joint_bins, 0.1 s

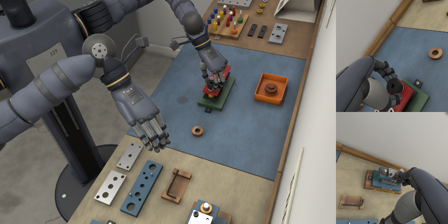R joints 103 10 -76 85 -115 97 -110, 573 37 313, 0 0 -100, 100 0 0, 96, tips 15 -12 123, 21 106 124, 4 106 125, -13 107 122, -28 104 102. L joints 113 97 -115 123 70 -55 27, 441 414 114, 0 0 -100, -100 7 0, 30, tips 15 -24 124, 24 -69 125, 5 -69 125, -10 -42 57, -22 -41 51. Torso joints 713. Camera 1002 -218 915, -54 40 -74, 68 73 -10

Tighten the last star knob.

128 128 128 128 128 128 128 255 128 128 128 128 128 128 128 128 128 128 128 128 128 128 128 126 125 130 116 160 129 76 40 129 126 128 128 129 128 128 128 128 128 127 127 128 128 128 128
